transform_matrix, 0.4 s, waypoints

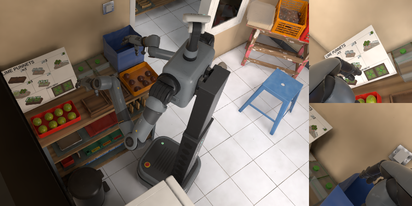R 520 -161 262, 34 0 -94, 94 0 34, 96, tips 17 -13 122, 29 106 123, 6 107 125, -18 107 121. L 523 256 266, 15 -1 -99, -99 1 -15, 96, tips 17 13 122, 29 -106 123, 6 -107 125, -18 -107 121. Base. Camera -305 1027 1726, 26 -51 -82, -84 -54 7
right matrix: 0.003 0.941 0.340 0.520 1.000 -0.003 -0.003 -0.161 -0.002 0.340 -0.941 0.262; gripper: 0.096; thumb: 0.017 -0.013 0.122; index: 0.029 0.106 0.123; middle: 0.006 0.107 0.125; ring: -0.018 0.107 0.121
left matrix: -0.008 -0.989 0.150 0.523 -1.000 0.006 -0.012 0.256 0.011 -0.150 -0.989 0.266; gripper: 0.096; thumb: 0.017 0.013 0.122; index: 0.029 -0.106 0.123; middle: 0.006 -0.107 0.125; ring: -0.018 -0.107 0.121
base: 0.000 0.000 0.000

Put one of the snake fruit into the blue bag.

right matrix: 0.003 0.941 0.339 0.520 1.000 -0.003 -0.002 -0.162 -0.001 0.339 -0.941 0.261; index: 0.029 0.106 0.124
left matrix: -0.008 -0.989 0.150 0.523 -1.000 0.006 -0.011 0.254 0.010 -0.150 -0.989 0.266
base: 0.045 -0.005 -0.226
